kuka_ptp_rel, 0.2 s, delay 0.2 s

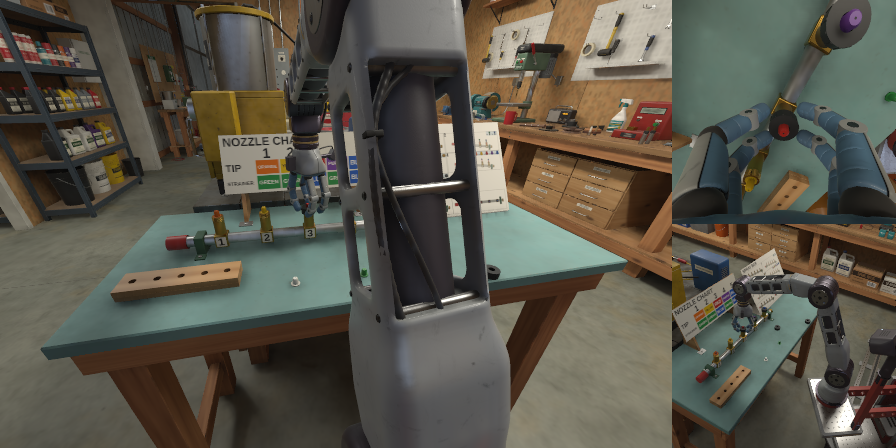R joints 31 18 92 0 71 156, 780 -274 98, 0 1 -100, -99 12 0, 29, tips 19 -23 146, 18 23 147, -18 23 147, -18 -23 147. Torso joints 225. Base. Head -47 27. Camera 312 123 366, 61 -65 -46, -73 -68 0

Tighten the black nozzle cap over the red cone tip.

PTP_REL {A1 0.15, A2 0.09, A3 -0.16, A4 0.35, A5 0.12, A6 -23.46}
GRIP(27.0)
